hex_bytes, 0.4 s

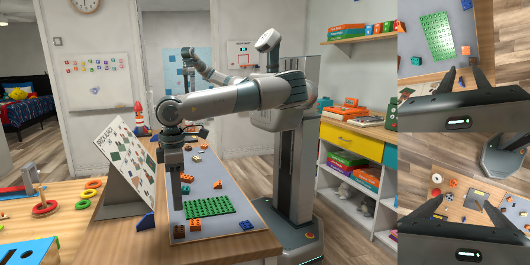R -69 174 1624, 0 100 0, 34 0 -94, 128. L -79 365 604, 0 100 1, 13 1 -99, 50. Base. Camera 1224, -1 27 96, 100 5 0

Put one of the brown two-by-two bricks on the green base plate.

8047FF7FF80080080000080993C97B8078008799BE800800800
